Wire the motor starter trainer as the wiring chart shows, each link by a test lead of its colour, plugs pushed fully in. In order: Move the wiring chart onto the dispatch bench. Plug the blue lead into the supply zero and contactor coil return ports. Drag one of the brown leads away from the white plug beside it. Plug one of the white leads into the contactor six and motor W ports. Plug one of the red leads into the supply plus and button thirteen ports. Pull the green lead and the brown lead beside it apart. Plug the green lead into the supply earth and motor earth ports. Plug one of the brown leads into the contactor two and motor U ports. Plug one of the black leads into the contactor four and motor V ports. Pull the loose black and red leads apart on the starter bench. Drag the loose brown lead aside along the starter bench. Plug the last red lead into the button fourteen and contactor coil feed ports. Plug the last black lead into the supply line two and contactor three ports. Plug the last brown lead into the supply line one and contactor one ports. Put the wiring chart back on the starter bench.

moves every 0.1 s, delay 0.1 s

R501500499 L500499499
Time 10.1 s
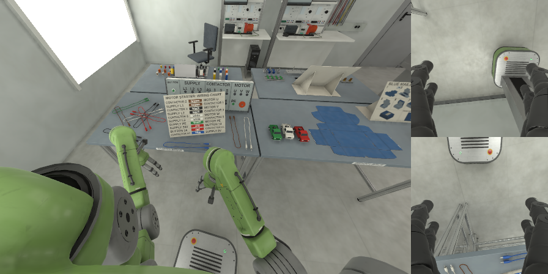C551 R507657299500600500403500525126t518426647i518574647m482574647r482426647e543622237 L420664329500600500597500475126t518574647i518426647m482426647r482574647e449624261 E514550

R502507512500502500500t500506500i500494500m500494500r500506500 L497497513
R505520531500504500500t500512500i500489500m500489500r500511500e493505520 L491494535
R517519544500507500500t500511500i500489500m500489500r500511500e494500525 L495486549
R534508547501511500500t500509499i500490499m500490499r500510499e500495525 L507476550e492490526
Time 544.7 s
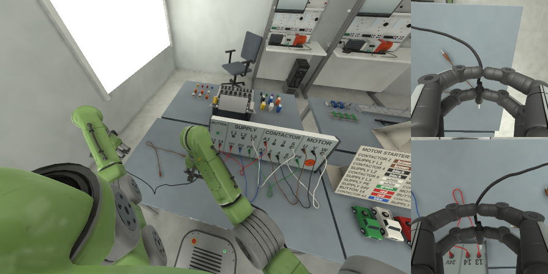C551 R489649315499600500403499524000t519491629i518505629m482511630r482488631e530611254 L392649339500600500403500525000t518511630i518497631m482490633r482511633e434610278 E514550

B515438500
B514443500
B513448500
B512453500
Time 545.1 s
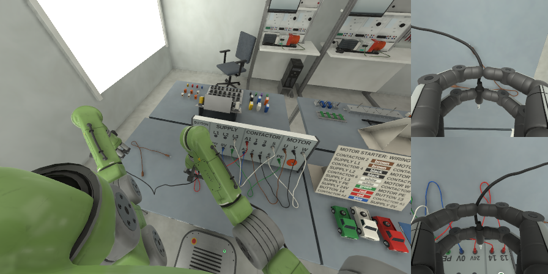C551 R489649315499600501403499524000t519491630i518505629m482511630r482488631e529611254 L392649339500600500403500525000t518511630i518497631m482490633r482511633e433610278 E514550

B510459500
B508465500
Ri500488492 B507472500
B505479500
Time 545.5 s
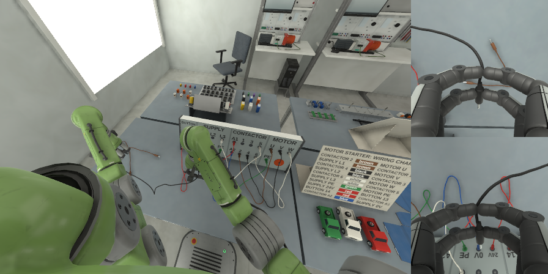C551 R489649315499600500403499524000t519491630i518505629m482511630r482488631e529611254 L391649339500600500403500525000t518511630i518497631m482490633r482511633e433610278 E514550

Lm500522486 B503487500
hold
hold
hold
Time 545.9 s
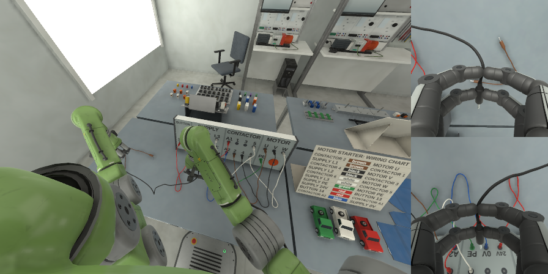C551 R488649315499600501403499524000t519491630i518505629m482511630r482488631e529611254 L391649339500600500403500525000t518511630i518497631m482490634r482511633e433610278 E514550

B500500500
R511501505499500500500 L512500505
R534503517497500500500 L535501517498500501500e510503508
R551505526495500499500e507497508 L554503527497500501500e515502513
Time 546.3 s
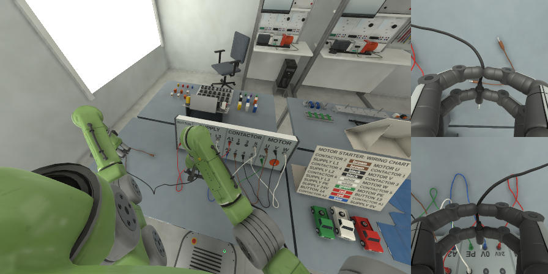C551 R491649316500600500403500524000t519491630i518505629m482511630r482488631e532611254 L394650340501600500403501525000t518511630i518497631m482490634r482511633e436610278 E514550

R556506528494500499500e507499510 L560504529496500501500e517499515
R557506526493500499500e507500512 L561506525496500501500e518496513
R557506522493500498500 L560505520497500500500
R557505518494500498500 L561505515497500500500
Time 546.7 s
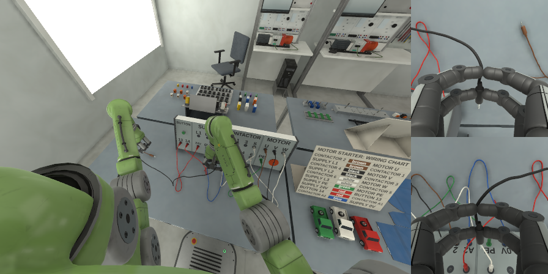C551 R512653327501600492403503524000t519491630i518505629m482511630r482488631e536610261 L416652351498600494403500525000t518511630i518497631m482490634r482511633e441610283 E514550

R558505515494500498500 L563504510497500500500
R560505515494500498500 L565504507497500500500
R560506516494500498500 L565505505497500500500
R549505513496500498500 L566505504496501500500
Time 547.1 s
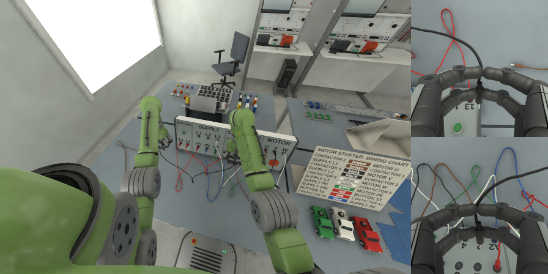C551 R536655334503598482403507523000t519491630i518505629m482511630r482488631e544606270 L442655356497599490403500525000t518511630i518497631m482490634r482511633e450607287 E514550

R526502507 L566505504496501500500
R507500501500500499500 L565505502497500500500
L563505501497500500500e525496516
L560506503497500500500e526497521
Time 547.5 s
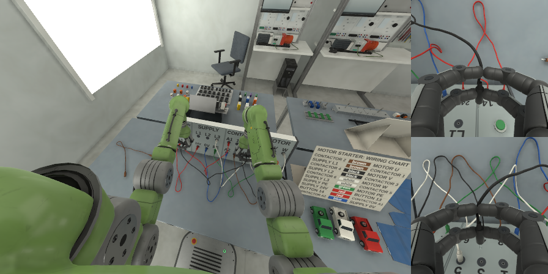C551 R549657338504597477403509523000t519491630i518505629m482511630r482488631e547604274 L469658357495599484403500525000t518511630i518497631m482490634r482511633e459604291 E514550

L556509508497500500500
L544512515
L527515521
L513513519
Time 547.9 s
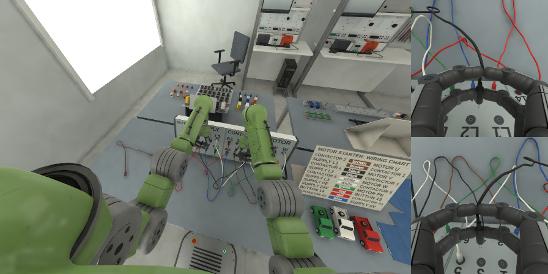C551 R549656338504597478403510523000t519491630i518505629m482511630r482488631e547604275 L492661361494598479403499525000t518511630i518497631m482490634r482511633e470601301 E514550

L503507510
hold
hold
hold
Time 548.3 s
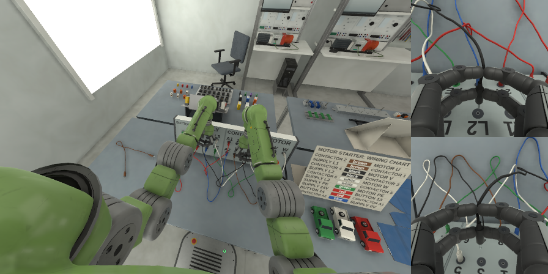C551 R549656337504597478403510523000t519491630i518505629m482511630r482488631e547604274 L495665366495598480403500525000t518511630i518497631m482490634r482511633e472602305 E514550

hold
hold
R501500500 L500500501
hold
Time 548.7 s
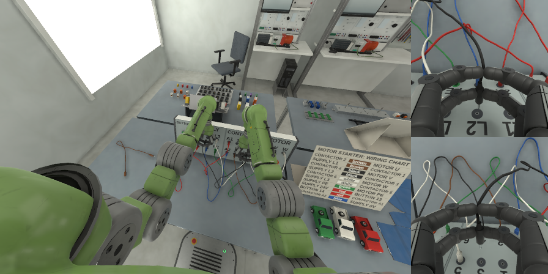C551 R549656338504597478403510523000t519491630i518505629m482511630r482488631e547604275 L495665367495598480403500525000t518511630i518497631m482490634r482511633e472602306 E514550

L499499499
hold
hold
hold
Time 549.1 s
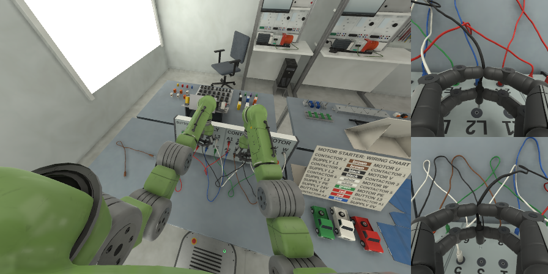C551 R549656338504597478403510523000t519491630i518505629m482511630r482488631e547604274 L495665367495598480403500525000t518511630i518497631m482490634r482511633e472602306 E514550

hold
L503502504501499500500
L506505507502498500500
L506506508502498500500
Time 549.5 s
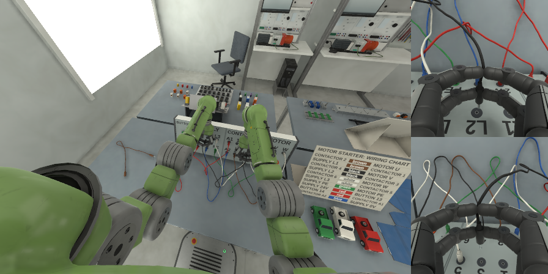C551 R549656338504597478403510523000t519491630i518505629m482511630r482488631e547604275 L496665368495598481403500525000t518511630i518497631m482490634r482511633e472603307 E514550

L504506505502499500500
L502504504
L501504503
L501501505
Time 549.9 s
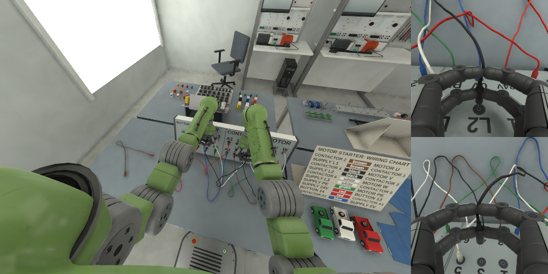C551 R549656338504597478403510523000t519491630i518505629m482511630r482488631e547604274 L497668370495598482403499523000t518511630i518497631m482490634r482511633e474603309 E514550

L501500506
L502500507
L502501509
L502501509
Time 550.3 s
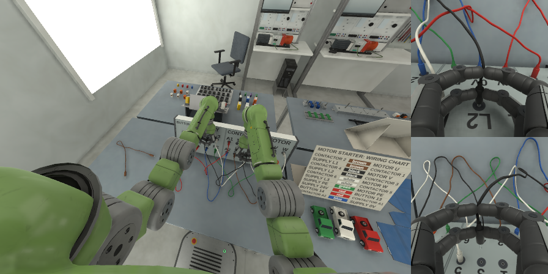C551 R549656338504597478403510523000t519491630i518505629m482511630r482488631e547604275 L498669374495598483403499523000t518511630i518497631m482490634r482511633e475603312 E514550

L502501509
L502501507
hold
hold
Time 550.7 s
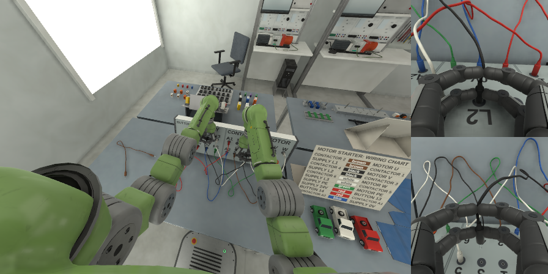C551 R549656339504597478403510523000t519491630i518505629m482511630r482488631e547604276 L499669376495598483403499523000t518511630i518497630m482490634r482511633e476602316 E514550

hold
R499500501 L501500502i500511492m500519488r500480488
R498500500 L500499499t500498498i500501496m500509492r500490493
R498500499 L499499498t500504500i500489499m500497496r500502496
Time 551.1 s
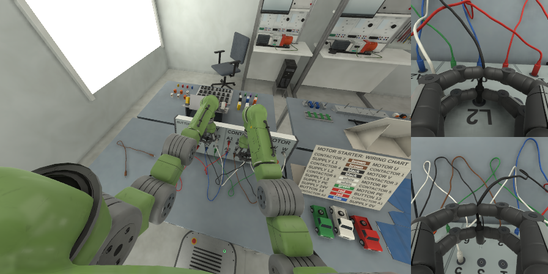C551 R549656339504597478403509523000t519491630i518505629m482511630r482488631e547604277 L499669376495598483403499523000t518511630i518497631m482490634r482511633e476602315 E514550

L500498498t500506501i500486500m500493497r500506497
L500493499t501507501i500485501m500493498r500507498
L500488496t500503501i500493501m500495500r500505500
R501500500 L498481492t500501500e499498498
